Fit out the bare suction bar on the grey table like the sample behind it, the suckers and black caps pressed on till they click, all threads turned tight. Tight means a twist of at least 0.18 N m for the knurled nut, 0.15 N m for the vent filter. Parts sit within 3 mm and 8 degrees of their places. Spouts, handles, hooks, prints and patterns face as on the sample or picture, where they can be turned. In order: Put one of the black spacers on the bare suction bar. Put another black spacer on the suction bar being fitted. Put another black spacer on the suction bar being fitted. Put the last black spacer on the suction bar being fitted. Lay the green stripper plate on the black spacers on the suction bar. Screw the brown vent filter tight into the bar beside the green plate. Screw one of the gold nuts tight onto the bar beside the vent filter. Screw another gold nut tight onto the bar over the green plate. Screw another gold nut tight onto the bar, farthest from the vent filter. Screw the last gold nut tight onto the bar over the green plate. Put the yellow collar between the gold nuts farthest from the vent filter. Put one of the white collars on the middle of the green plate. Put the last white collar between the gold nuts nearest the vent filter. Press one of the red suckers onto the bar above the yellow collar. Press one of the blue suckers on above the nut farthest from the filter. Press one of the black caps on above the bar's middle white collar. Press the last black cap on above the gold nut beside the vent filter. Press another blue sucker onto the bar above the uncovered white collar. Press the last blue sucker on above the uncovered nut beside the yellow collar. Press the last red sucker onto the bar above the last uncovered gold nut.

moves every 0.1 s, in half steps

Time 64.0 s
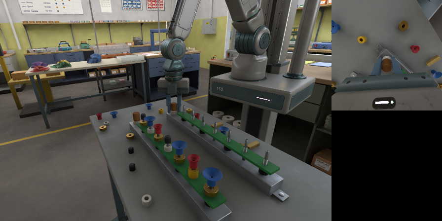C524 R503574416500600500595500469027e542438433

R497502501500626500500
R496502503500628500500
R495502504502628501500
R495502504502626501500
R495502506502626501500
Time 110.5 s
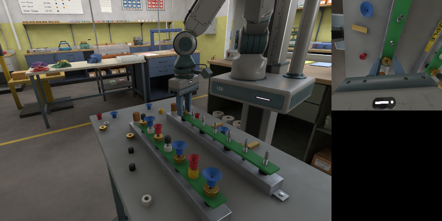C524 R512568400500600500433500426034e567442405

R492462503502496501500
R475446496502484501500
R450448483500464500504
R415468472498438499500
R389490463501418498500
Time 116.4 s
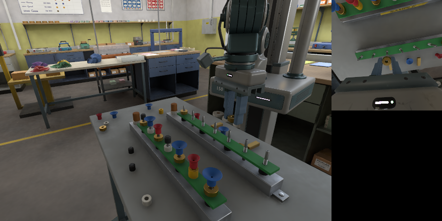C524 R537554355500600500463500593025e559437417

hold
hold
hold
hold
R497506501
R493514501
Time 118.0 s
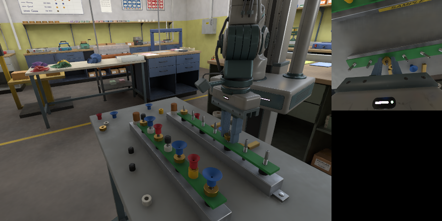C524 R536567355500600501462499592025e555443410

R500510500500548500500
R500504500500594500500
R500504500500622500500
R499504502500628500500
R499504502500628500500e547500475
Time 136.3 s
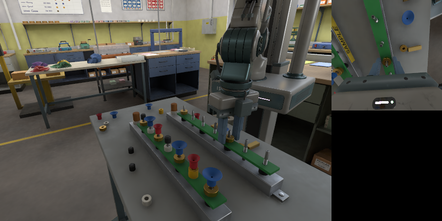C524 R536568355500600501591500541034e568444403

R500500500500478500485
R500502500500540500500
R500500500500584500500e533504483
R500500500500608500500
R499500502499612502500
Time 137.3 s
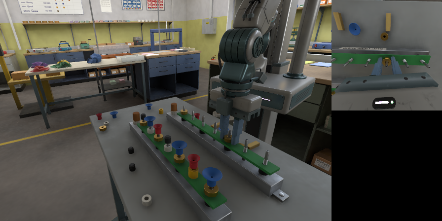C524 R536568355500600500548500412024e580446396

R496502503501612503500e543518477
R495502504501610503500
R495502504501610503500
R495502504501610503500
R495502506501604503500e539524477
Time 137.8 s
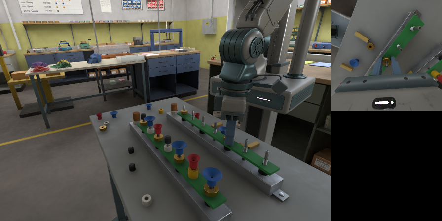C524 R536568354500600500455500411024e590451391

R495502506501568503500e528518485
Re513508493
R496500507500506500500
hold
R496500507502502501500
hold
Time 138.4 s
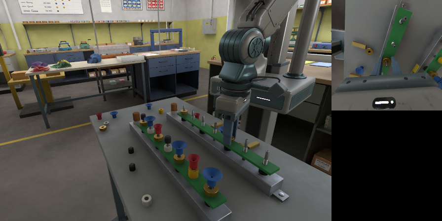C524 R536568354500600500438500422024e593453390

hold
R496502507502510501500
R496502507502518501500
R496502507502516501500
hold
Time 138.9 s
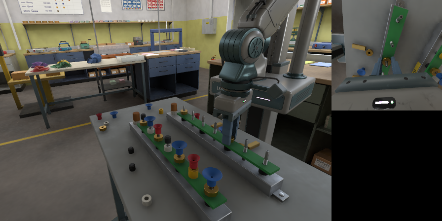C524 R536568354500600500431500427024e594453389

hold
R499500502500500500500
hold
hold
hold
R500500500
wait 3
R500500500500500500510
hold
hold
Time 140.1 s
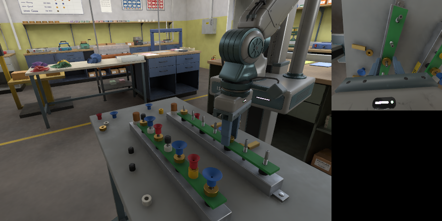C524 R536568354500600500431500427034e594453389

hold
hold
R498490504
R496474507502502501504
R500460509502492501500
R509452509500476500500
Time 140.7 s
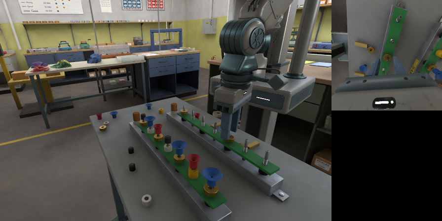C524 R536563355500600501434500425038e595451391

R520460515500452500500
R531480523501428498500
R537502528501412498500
R537518528501408498500
R536536526500412500500e484488514
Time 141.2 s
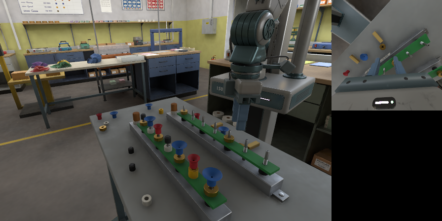C524 R545561361500600500495500400038e593441401

R533558524500420500500e479504496
R525558517500440500500
R512542511501468498500
R505522503500488500500
hold
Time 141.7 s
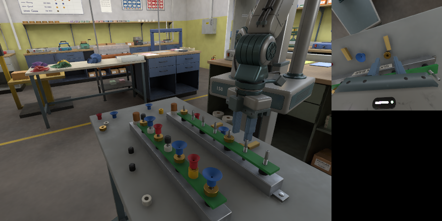C524 R549572364500600500531500405038e589443399

hold
hold
hold
R500508500
R500520500
R501532498498500499500
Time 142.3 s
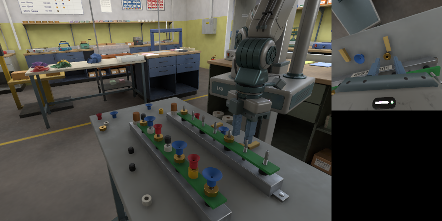C524 R549574364500600500531500405038e588444398

R499536497
R500536500
R500530500
R500518500
R500508500
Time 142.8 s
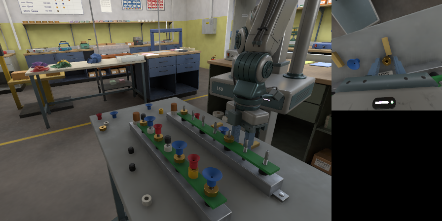C524 R549582364500600500531500405038e585448394

hold
hold
R500500500500500500481
hold
hold
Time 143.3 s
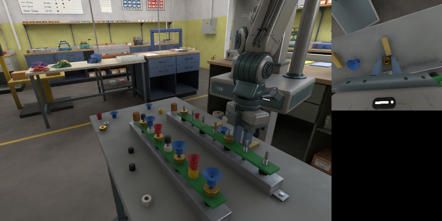C524 R549582364500600499531499405024e584449394

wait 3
R500486500500498500500
R498466499500494500500
R500432491500472500500
R500408482500446500500
R501394471500418500500
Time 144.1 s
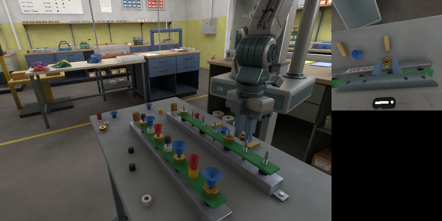C524 R549570362500600499548499413024e587442401

R501400467502400501500e500458552
R500426464502390501500e492474534
R500458464500390500500e481490515
R500484464500390500500
R500496464500390500500
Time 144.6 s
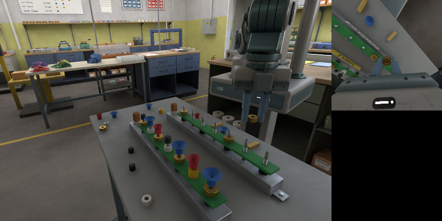C524 R549554354500600499599500487024e584436408

R503500463500388500500
R501500462500390500500
R501500462500390500500
R500500464500390500500
R502500465498388499500e471514492
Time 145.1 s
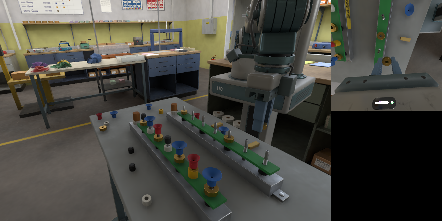C524 R549554344500600500567500575024e575439406

R502500465498388499500
R503500463497390501500
R500500464499390502500
R501498467499396502500
R502500470500406500500
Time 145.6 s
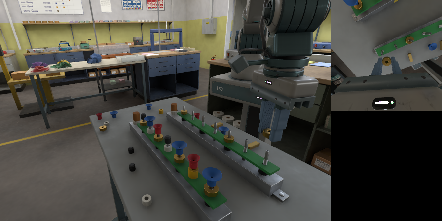C524 R550554335500600500477500597024e567443404

R502502479498436499500
R499508488498466499500
hold
R500502500500496500500
hold
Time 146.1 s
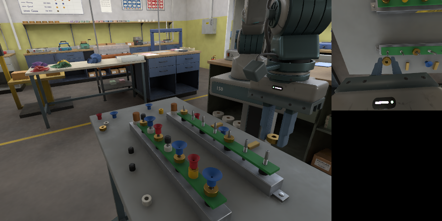C524 R550555332500600499448501585024e563445403

hold
hold
R498504499
R494506499
R492510498502500501500
R492512498
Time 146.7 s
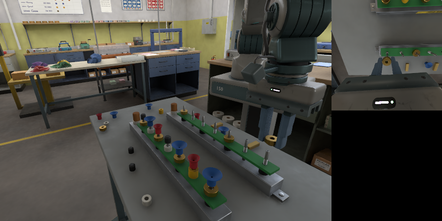C524 R549556332500600500448500585024e563446402

R496514500
R497512501
R497514501
R500516500
R500520500e505508489
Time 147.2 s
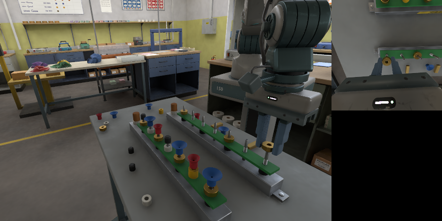C524 R548560332500600500448500585024e562448400

R502522501
R500528500
R500530500
R499526502
R502518501500508500500
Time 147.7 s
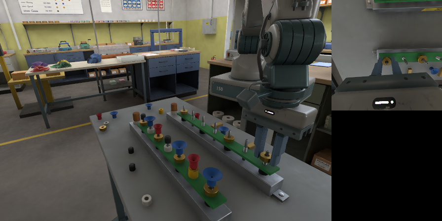C524 R548567332500600500447500585024e562451397

R500510500500548500500
R499504502500594500500
R499504502500622500500
R499504502500628500500
R498504504500628500500
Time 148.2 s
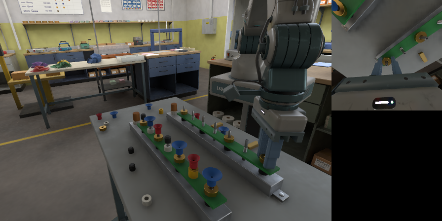C524 R548568332500600500520500598024e568451395

R498504504500628500500e549504483
R498504504502628501500
R498504504502628501500
R495504504500630500500
R495504504500630500500
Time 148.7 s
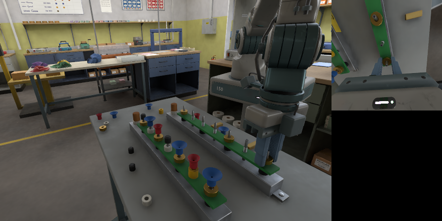C524 R548568332500600500593500536024e580452391

R495504504502628501500
R497504505502628501500e548516482
R497504505502630501500
R497504505502630501500
R496504507500628500500
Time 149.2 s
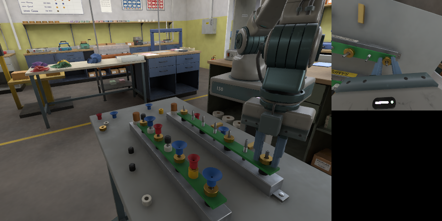C524 R548568332500600500565500424024e591455387

R496504507500628500500e545524483
R496504507502628501500
R495504506502630501500
R495504506502630501500
R495504506502628501500
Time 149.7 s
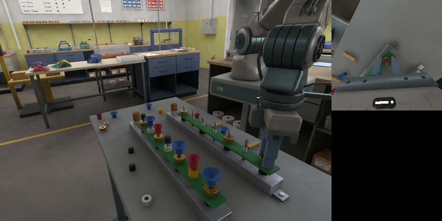C524 R549568332500600500461500408024e601461384

R495504506502628501500e540534484
R495504506502620501500e538536483
R495504506502580501500
R495504506502534501500
R497504505
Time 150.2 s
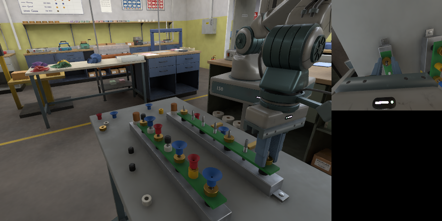C524 R549568331501600499407500463024e608467381

hold
R500500500500500500500
hold
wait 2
R497500501500500500510
R500500500500500500509
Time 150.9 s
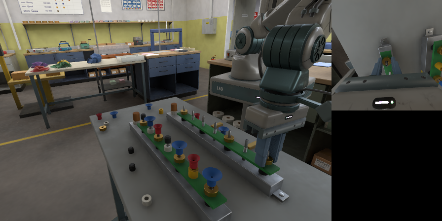C524 R549568331501600500407500464034e608467381

hold
hold
R499500502500496500500
R495502504502462501500
R495502506502416501500
